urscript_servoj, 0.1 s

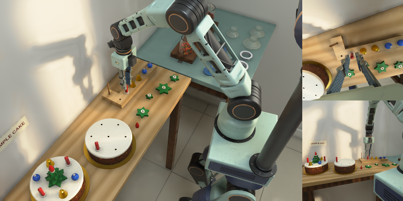R joints -4 33 -26 101 19 50 -17, 511 -127 87, 0 1 -100, -23 -97 -1, 24. Torso joints 390. Camera 130 708 1018, 20 -63 -75, -95 -31 1
servoj([-0.0780, 0.5807, -0.4466, 1.7647, 0.3242, 0.8673, -0.2893])
rq_move(210)
set_torso([0.390])

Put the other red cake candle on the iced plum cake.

servoj([-0.0698, 0.6016, -0.4355, 1.7748, 0.3361, 0.8360, -0.2976])
